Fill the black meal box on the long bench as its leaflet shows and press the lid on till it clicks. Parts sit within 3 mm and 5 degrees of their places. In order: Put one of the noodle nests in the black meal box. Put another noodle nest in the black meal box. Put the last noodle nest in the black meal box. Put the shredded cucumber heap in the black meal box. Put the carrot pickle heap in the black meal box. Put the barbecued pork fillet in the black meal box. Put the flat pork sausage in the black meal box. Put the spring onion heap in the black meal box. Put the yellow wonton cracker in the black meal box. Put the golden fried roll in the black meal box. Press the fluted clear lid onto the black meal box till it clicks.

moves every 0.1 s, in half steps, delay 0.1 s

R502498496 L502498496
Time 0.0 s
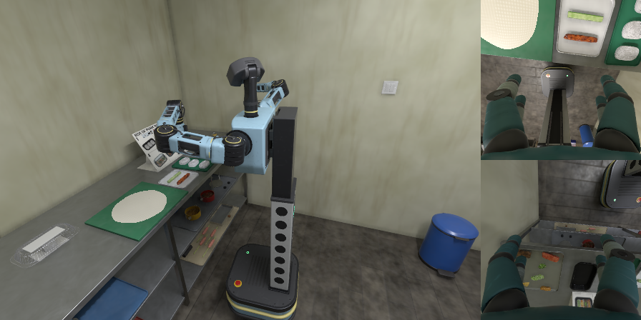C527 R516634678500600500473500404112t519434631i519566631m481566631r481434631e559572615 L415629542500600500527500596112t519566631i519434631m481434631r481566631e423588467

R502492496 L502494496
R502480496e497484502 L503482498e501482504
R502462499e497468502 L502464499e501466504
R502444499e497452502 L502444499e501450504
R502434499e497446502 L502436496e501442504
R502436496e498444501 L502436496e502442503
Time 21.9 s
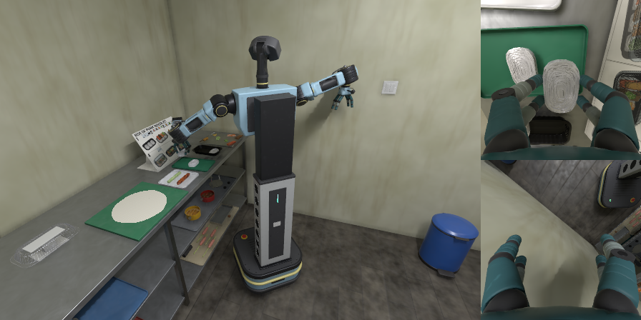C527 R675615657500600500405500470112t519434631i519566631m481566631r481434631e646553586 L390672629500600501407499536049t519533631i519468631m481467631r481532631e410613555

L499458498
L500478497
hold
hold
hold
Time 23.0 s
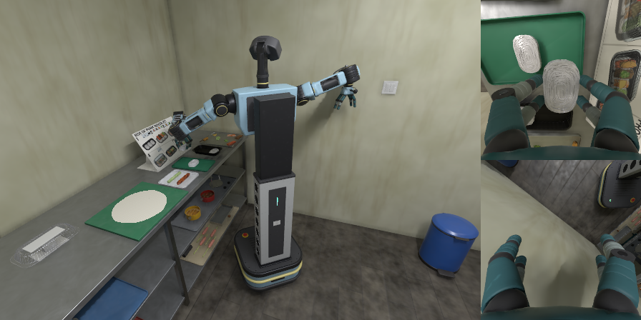C527 R680614653500600500403500474112t519434631i519566631m481566631r481434631e649553586 L394667638501600501408500540049t519533631i519468631m481467631r481532631e412611564

B539463437
B543459431
B544457428
B544457428
B542459431
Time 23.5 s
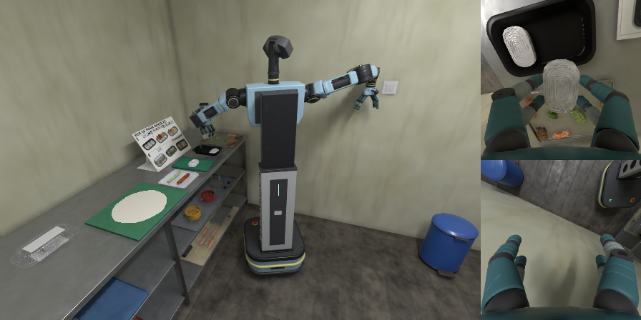C527 R719615641500600500400500500112t519434631i519566631m481566631r481434631e672553581 L438667701500600500422500563049t519533631i519468631m481467631r481532631e438611629

B538464438
B532470448
B525477460
B516485474
B507493488
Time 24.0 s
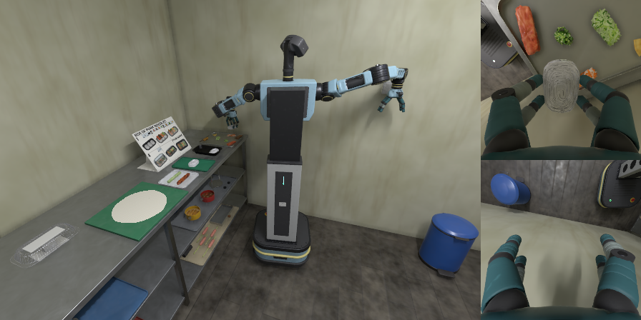C527 R745615623499600500402499520112t519434631i519566631m481566631r481434631e684553574 L481667737500600500436500577049t519533631i519468631m481467631r481532631e463611664

hold
hold
hold
hold
hold
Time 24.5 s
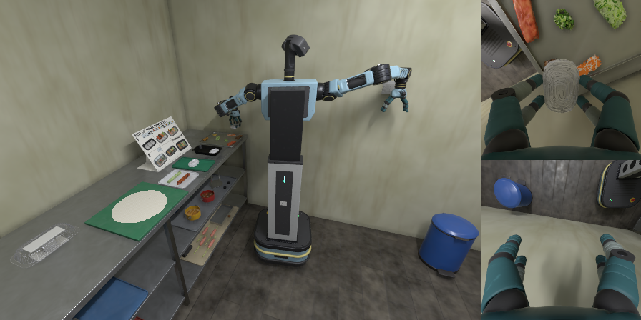C527 R744614621500600500402500521112t519434631i519566631m481566631r481434631e685553574 L482667738500600500437500578049t519533631i519468631m481467631r481532631e464611664

hold
hold
hold
hold
hold
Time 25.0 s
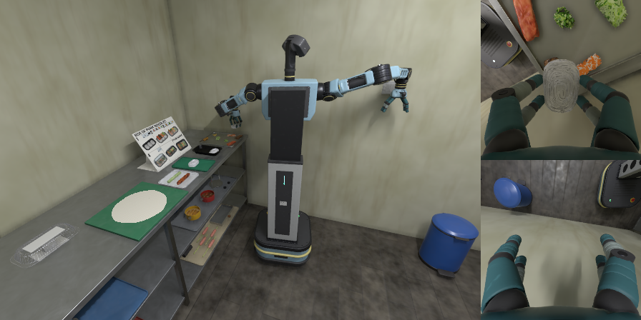C527 R745615621500600500402500521112t519434631i519566631m481566631r481434631e685553575 L483667739500600500437500578049t519533631i519468631m481467631r481532631e464611665

hold
Le506512498
L499498498e522534496
Le539558495
Le555570495
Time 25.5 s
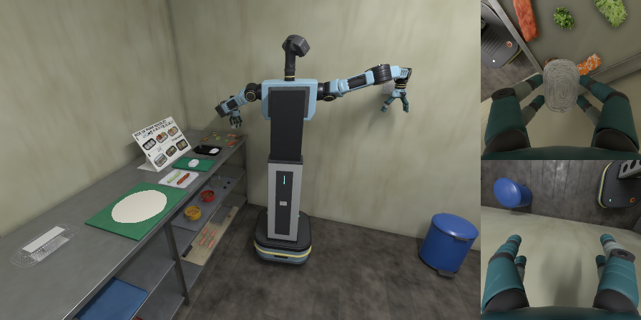C527 R745615621500600500402500521112t519434631i519566631m481566631r481434631e685553575 L483667739500600500437500578049t519533631i519468631m481467631r481532631e466616664

Le566572497
Le574568501
Le562552502
hold
L498500497
